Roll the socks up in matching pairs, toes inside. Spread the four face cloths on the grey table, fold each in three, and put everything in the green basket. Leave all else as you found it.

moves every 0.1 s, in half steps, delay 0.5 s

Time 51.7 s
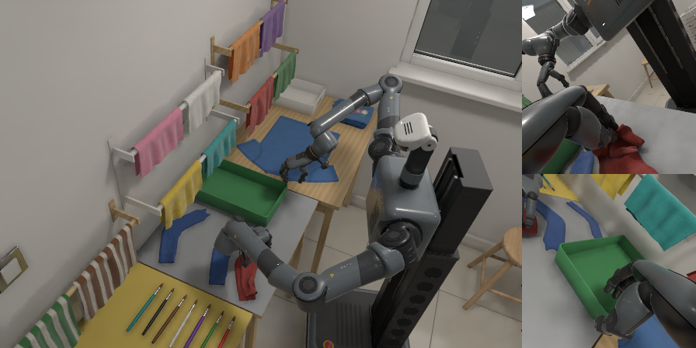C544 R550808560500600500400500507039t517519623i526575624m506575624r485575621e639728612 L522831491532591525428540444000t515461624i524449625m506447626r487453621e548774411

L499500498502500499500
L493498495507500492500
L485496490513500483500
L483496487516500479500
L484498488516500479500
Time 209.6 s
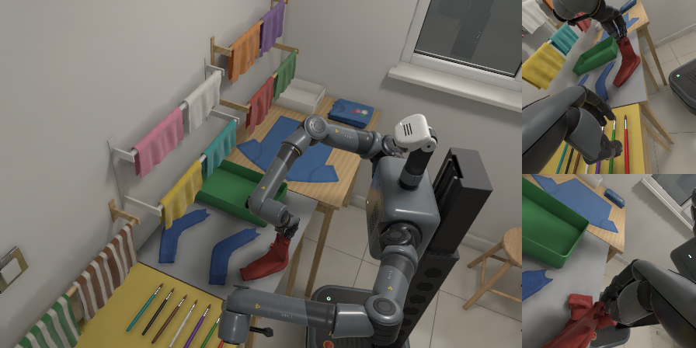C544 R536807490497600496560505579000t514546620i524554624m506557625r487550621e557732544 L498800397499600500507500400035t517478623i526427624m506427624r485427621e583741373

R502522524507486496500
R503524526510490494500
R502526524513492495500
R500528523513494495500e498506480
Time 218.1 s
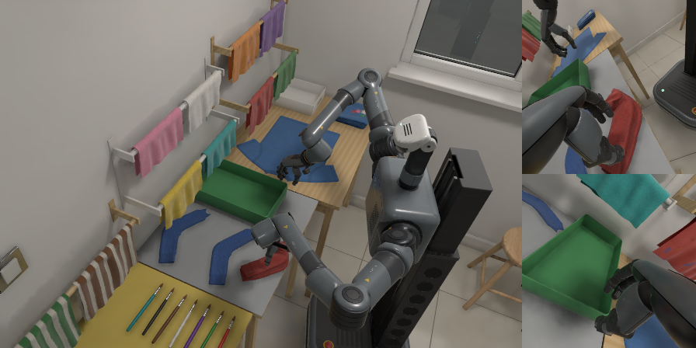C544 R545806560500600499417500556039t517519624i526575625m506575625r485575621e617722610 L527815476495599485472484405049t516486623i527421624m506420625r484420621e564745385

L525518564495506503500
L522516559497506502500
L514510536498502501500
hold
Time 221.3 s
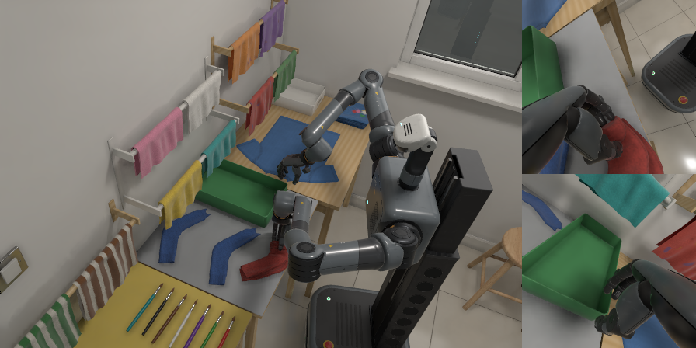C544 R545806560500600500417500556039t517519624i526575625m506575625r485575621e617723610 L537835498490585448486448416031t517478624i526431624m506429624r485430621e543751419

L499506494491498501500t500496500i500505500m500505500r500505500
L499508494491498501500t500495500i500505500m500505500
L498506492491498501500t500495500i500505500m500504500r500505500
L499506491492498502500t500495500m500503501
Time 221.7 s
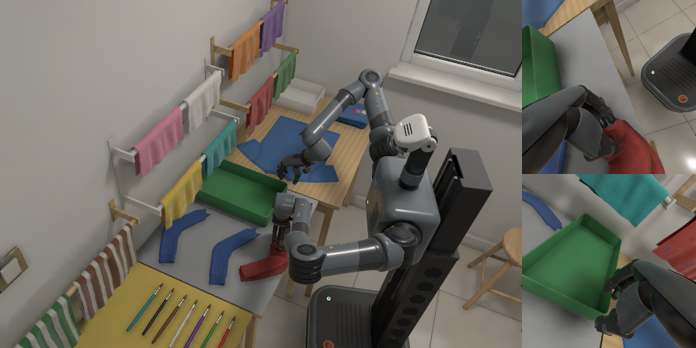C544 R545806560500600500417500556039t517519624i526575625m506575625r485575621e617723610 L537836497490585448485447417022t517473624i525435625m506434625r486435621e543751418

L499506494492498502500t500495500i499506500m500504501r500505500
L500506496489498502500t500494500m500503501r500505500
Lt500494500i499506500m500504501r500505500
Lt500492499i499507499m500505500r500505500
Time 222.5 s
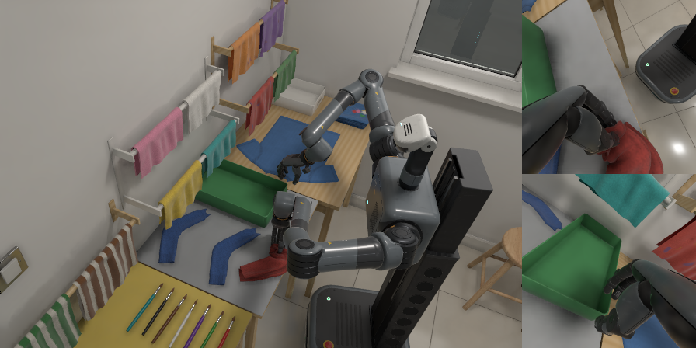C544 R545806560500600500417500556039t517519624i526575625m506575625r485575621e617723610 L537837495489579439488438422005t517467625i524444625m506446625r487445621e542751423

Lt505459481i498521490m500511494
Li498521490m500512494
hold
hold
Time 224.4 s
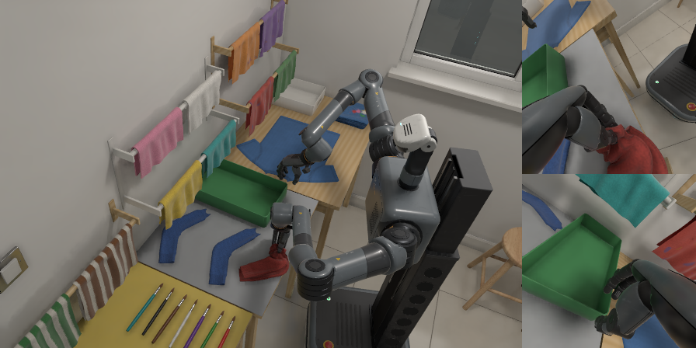C544 R545806560500600500417500556039t517519624i526575625m506575625r485575621e617723610 L536832493492595470475469408000t515464624i524448625m506447626r487453621e549750403

L497492490525512488500
L497494490525510490500
L496494489525510490500
L496496489525512488500
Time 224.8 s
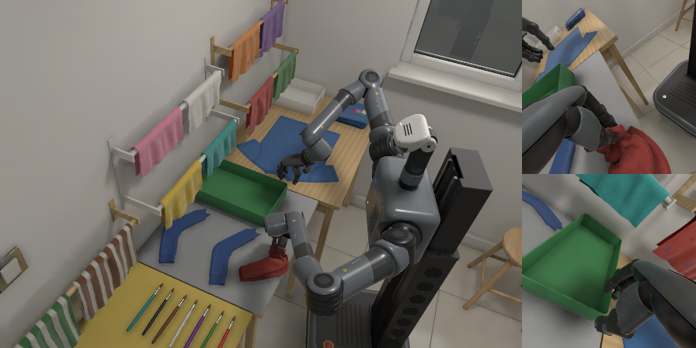C544 R545806560500600500417500556039t517519624i526575625m506575625r485575621e617723610 L536830491498600493464493407000t514463624i524448625m506447626r487453621e554753395

L496498489525512488500e510524490
L495500491524512489500
L493502492521512488500
L494502490520512486500
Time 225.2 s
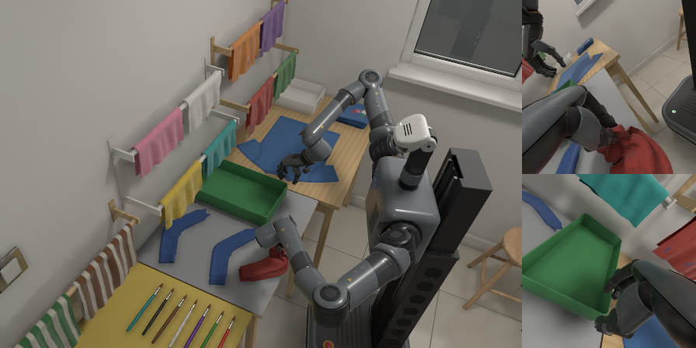C544 R545806560500600500417500556039t517519624i526575625m506575625r485575621e617723610 L536828489506599512456514411000t515463624i524448625m506446626r487453621e558757389

L494502490517512486500
L493504488517512486500
L492504491518512487500
L491504489518512487500
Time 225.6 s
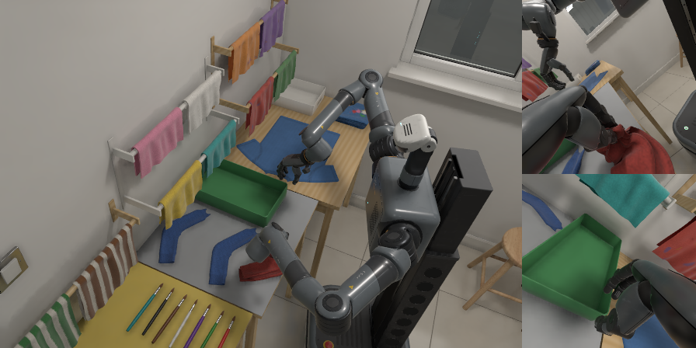C544 R545806560500600500417500556039t517519624i526575625m506575625r485575621e617723610 L535828488516595527451531418000t515463624i524448625m506446627r487453621e560763388

L491506489517512486500
L491508489517512486500e499542519
L491508489518512487500e503552521
L495506491513508490500e503538517
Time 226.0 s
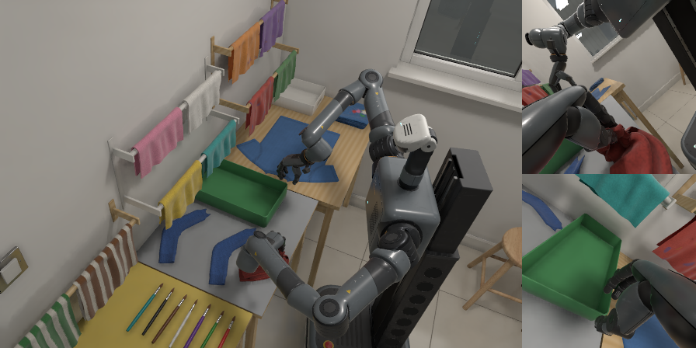C544 R545806560500600500417500556039t517519624i526575625m506575625r485575621e617723610 L534828486528588538448547428000t515463624i524448625m506446627r487453621e560770390

hold
hold
hold
hold
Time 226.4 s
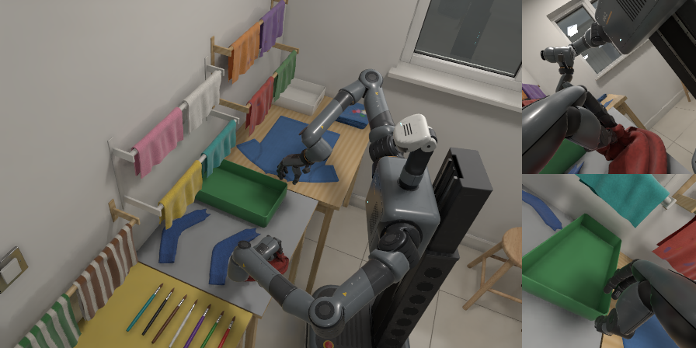C544 R545806560500600500417500556039t517519624i526575625m506575625r485575621e617723610 L533829484540579546448561441000t515463624i524448625m506446627r487453621e559780394

R501502495500486500500i500499500
R502504492500474500500t500501500m500499500r500499500
R504504491500470500500
R504504491500470500500
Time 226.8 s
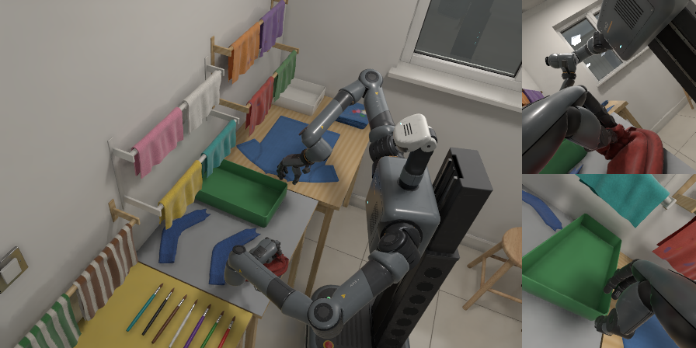C544 R545806560500600500417500556039t517519624i526575625m506575625r485575621e617722610 L533829483542577548448564443000t515462624i524448625m506446627r487453621e559781395

R504506491500470500500
R504506491500470500500t500501500m500499500r500499500
R506506490500470500500i500499500
R505506488498470501500r500499500
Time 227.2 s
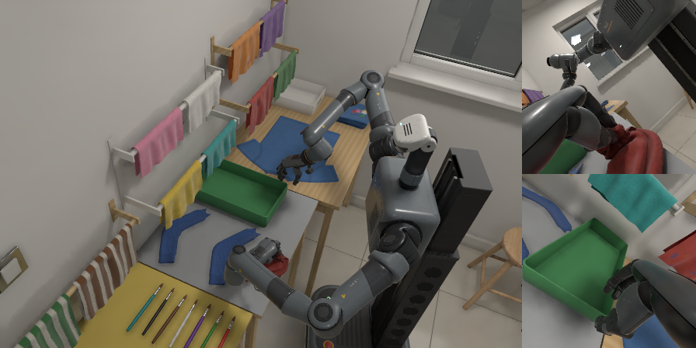C544 R545807558500600500410500543038t517519624i526574625m506574625r485575621e621725612 L533829483542577547448564443000t515462624i524448625m506446627r487453621e559781395

R503504489498470501500i500499500
R504504491500470500500m500499500r500499500
R504506491500470500500t500501500i500499500
R502506492498472501500
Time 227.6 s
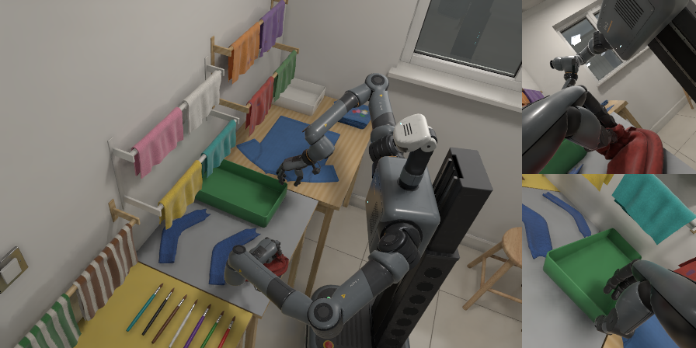C544 R546808556500600501402500521037t517520624i526574625m506573625r485574621e627729613 L533829483542577547448564443000t515462624i524448625m506446627r487453621e559781395

R501502495498482501500
R502500499
hold
hold
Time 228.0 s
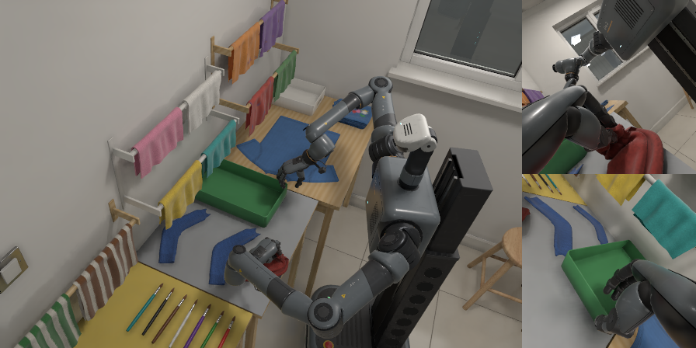C544 R547809554500600501400500494035t517520624i526573625m506572625r485573621e631732614 L533829483542577547448564443000t515462624i524448625m506446627r487453621e559781395

L493502492503504498500
L485506486504508495500e495520519
L482506485504510495500e496520521
L486508487504510495500e496516521
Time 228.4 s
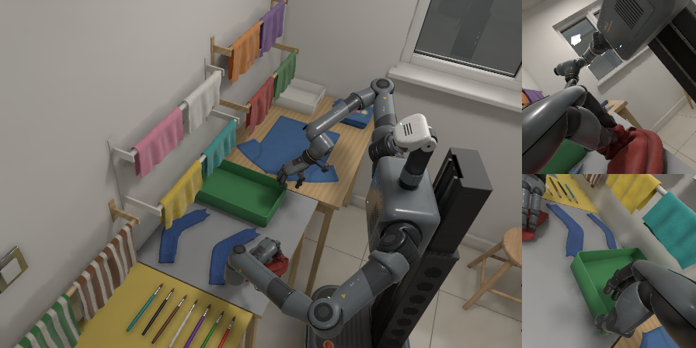C544 R547809553500600500401500489035t517521624i526572625m506572625r485573621e633734615 L533829483542577547448564443000t515462624i524448625m506446627r487453621e559781395

L491508492504510495500e494512522
L494508494502508496500e491510521
L495510496502506499500
L496514498500504500500
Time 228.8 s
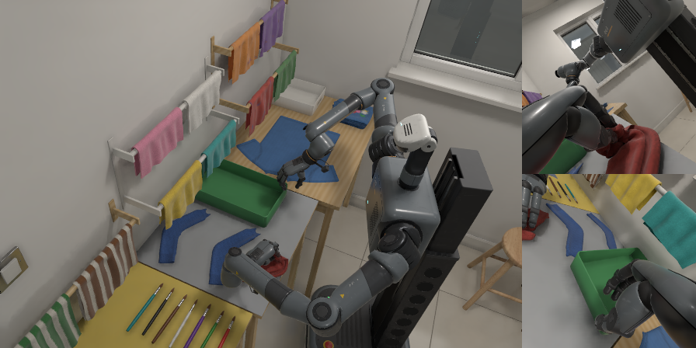C544 R547810553500600500401500489035t517521624i526572625m506572625r485573621e633734615 L530830481547574547447567448000t515462624i524448625m506446627r487453621e558784398

L497514499500504500500
L498510501
Lt505472488i499515493m500509494r500497500
L503502501498500501500t503486495i500504498m500505496r500495500
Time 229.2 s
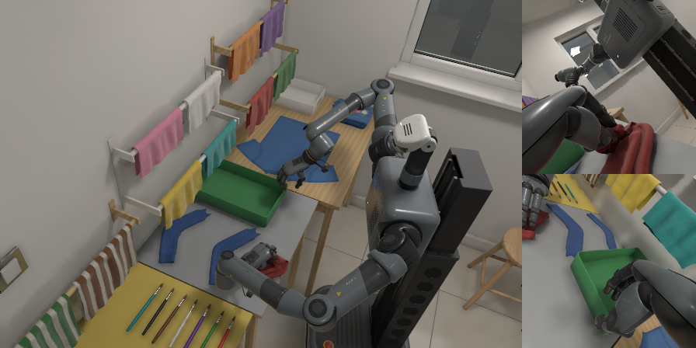C544 R547809553500600500401500489035t517521624i526572625m506572625r485573621e633734615 L529832479551572546446569452000t515462624i524448625m506446627r487453621e557787403

L504498502t502502499i501494499m500495498r499490500
L505496504499500503500t502499500i500499499m500501498r500495500
L506494506499500503500t502504499i501495498m500496498r499492500
L508492507497500502500t502502500i500497499m500498499r500496500
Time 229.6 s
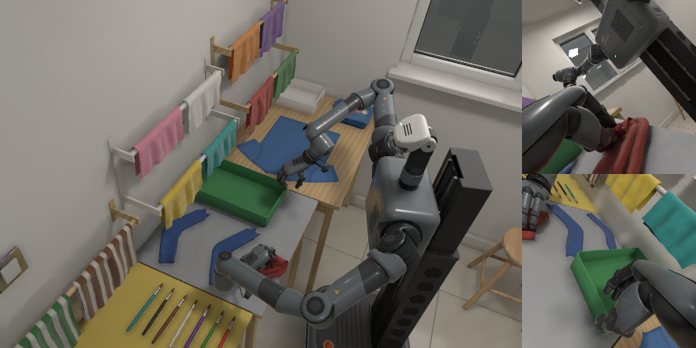C544 R547810553500600500401500489035t517521624i526572625m506572625r485573621e633734614 L528834479552572545445569453000t515462624i524448626m506446627r487452621e556788405

L508490507t502508499i501491498m500491499r499492500
L508488507499500503500t501513500i501487500m500488500r499488500
L506492503t500513500i501487501m500487501r499488500
L503496501t499509500i501492501r499490500
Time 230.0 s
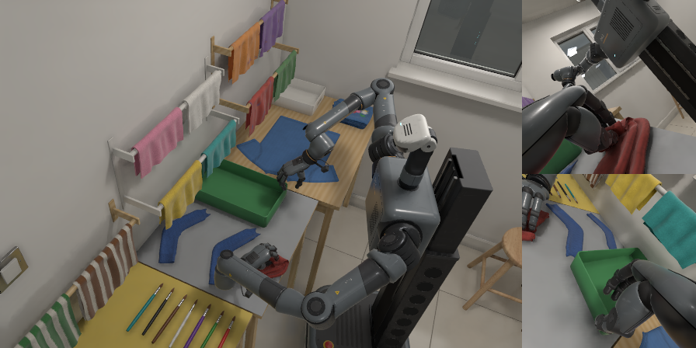C544 R547810553500600500401500489035t517521624i526572625m506572625r485573621e633734615 L529834480551574545444568452004t516464624i524443625m506443625r487444621e556787404

hold
Lm500499500r500498500
hold
hold
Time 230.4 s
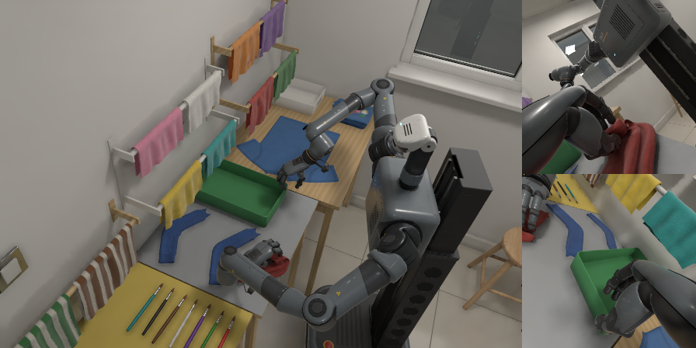C544 R547809553500600500401500489035t517521624i526572625m506572625r485573621e633734615 L531832481550575544443566451028t518475623i526430624m506431624r486432621e557786402

hold
hold
hold
hold
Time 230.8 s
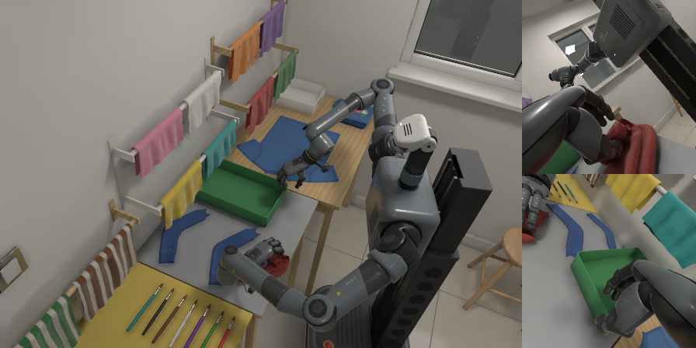C544 R547810553500600500401500489035t517521624i526572625m506572625r485573621e633734615 L531831481550575544443566451035t517479623i526427624m506427625r485427621e557786402

hold
L498500497496496505500r500503500
L494502494492492509500t500494500i500503500m500502500r501506500
L494502494490490510500t500498500i500501500r500502500
L495502496490490510500t500496500i500504500m500505500r500504500
L494502494490490510500t500497500i500504500m500505500
L495502496490490510500r500502500
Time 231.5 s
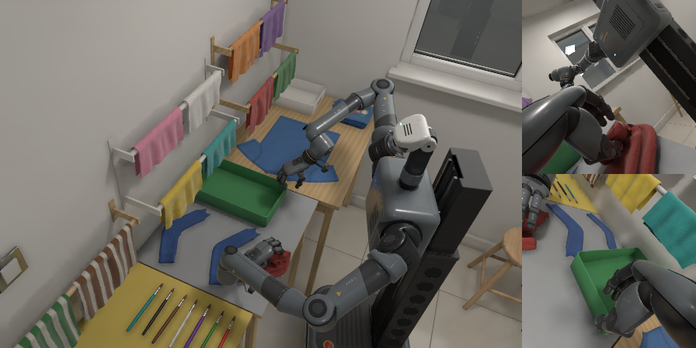C544 R547810553500600500401500489035t517521624i526572625m506572625r485573621e633734615 L531831481549575544443566451035t517479623i526427624m506427625r485427621e557786401

L496502498486494515500t501490498i500505499m500503499r500504500
L499502498482500520500t502479494i499511497m500506498r500504500
L499502498478502522500m500506498r500504500e493470492
L499502498477502520500t501489497i500506499m500504499
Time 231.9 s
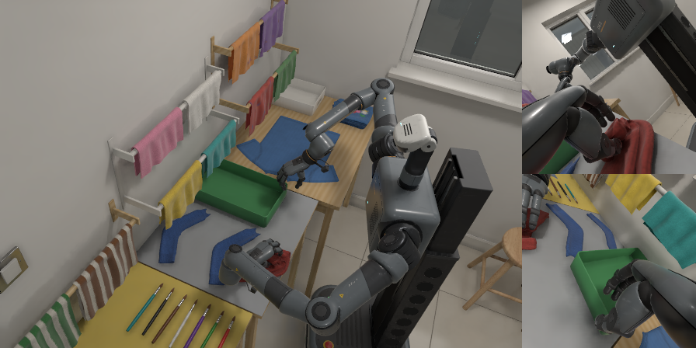C544 R547809553500600500401500489035t517521624i526572625m506572625r485573621e633734614 L529832480540582541442557442029t517476623i526430624m506431625r486432621e559783397

L497500499479502519500t500501500i500499500m500499500r500499500
L498502501480502521500t499510503i500495502m500496501r500496500
L500502500478502522500t499516504i501491502m500493502r499493500
L502500499478502522500i501493501m500495501r500496500
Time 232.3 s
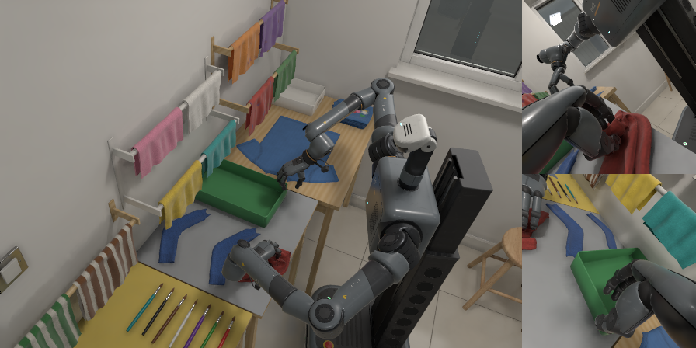C544 R547809553500600500401500489035t517521624i526572625m506572625r485573621e633734615 L528833479526592529437539433004t518459620i525440622m506437623r486437621e559778394

L503502501478504522500t499511502i501494501m500495501r500495500
L502500503480504521500i500497500m500497500
L502500503484500516500e494478501
L504500502488500511500
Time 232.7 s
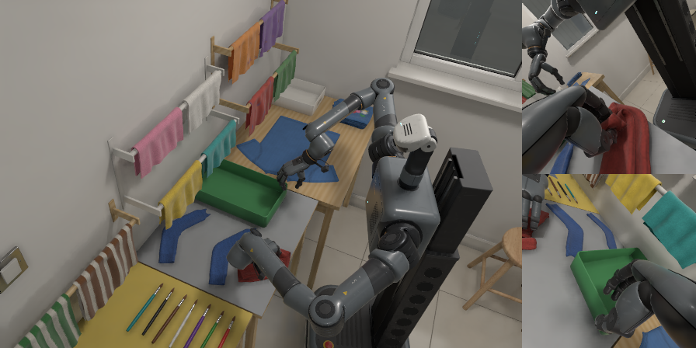C544 R547810553500600500401500489035t517521624i526572625m506572625r485573621e633734615 L527834479513598515432520430011t518464621i525437624m506436624r486435621e558773393

L503498501490500510500
L501496502492500509500
L501492502496498505500
L503486501500496500500
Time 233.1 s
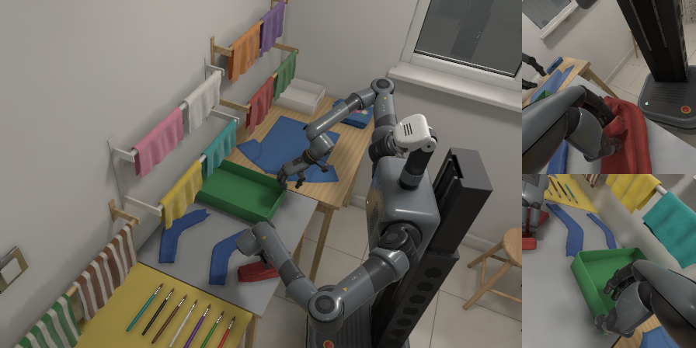C544 R547810553500600500401500489035t517521624i526572625m506572625r485573621e633734615 L527835478497600497429496429031t517477624i526430625m506430625r485429621e556768393

L502478499502494499500
L502472499501494497500
L503468501502494496500
L503470501503494498500
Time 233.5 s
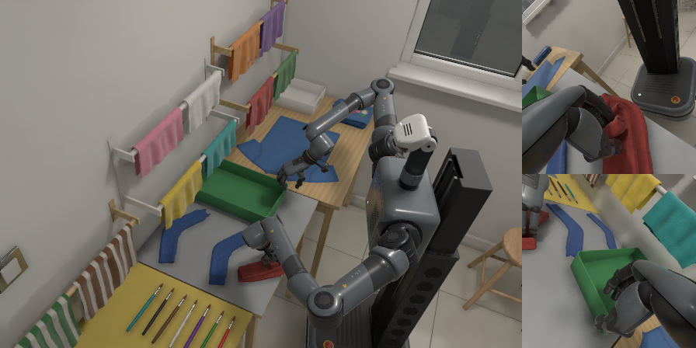C544 R547809553500600500401500489035t517521624i526572625m506572625r485573621e633734615 L527834478491599491430487430031t517477624i526429625m506429625r485429621e556766394

L503476501502494499500
L502482503502492499500i500499500m500499500r500499500
L505490509500484500500
L509496516496476500500t500501500i500499500m500499500
